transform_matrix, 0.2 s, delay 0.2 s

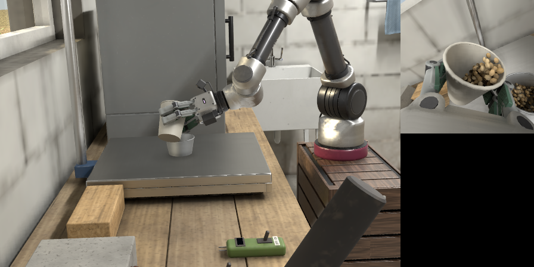R 830 169 156, 94 1 -33, -21 -76 -62, 74. Camera 745 1702 528, 0 -97 -26, -100 1 -4
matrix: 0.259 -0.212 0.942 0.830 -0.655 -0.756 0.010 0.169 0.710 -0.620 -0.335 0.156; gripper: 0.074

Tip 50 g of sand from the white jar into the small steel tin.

matrix: 0.352 -0.198 0.915 0.805 -0.403 -0.914 -0.042 0.241 0.845 -0.354 -0.402 0.164; gripper: 0.070
